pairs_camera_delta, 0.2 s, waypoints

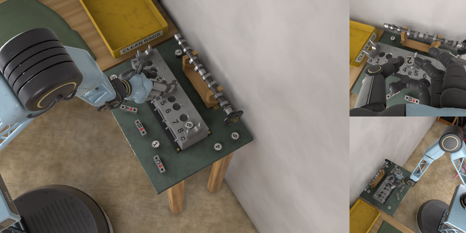R -63 -131 1395, 53 -23 82, 71 65 -28, 24, tips 0 -21 175, 30 60 178, 0 27 180, -30 -25 119. Base. Camera 2252, -1 -39 -92

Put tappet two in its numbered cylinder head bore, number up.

position x=-15 y=-54 z=+11 rotation rx=+0.0 ry=-0.1 rz=-1.2 grip=-15 thumb thumb_x=+0 thumb_y=+11 thumb_z=-4 index index_x=+0 index_y=+1 index_z=+0 middle middle_x=+0 middle_y=-18 middle_z=-6 ring ring_x=+0 ring_y=+0 ring_z=+0 | base forward=+0 left=+0 turn_left=+0.0
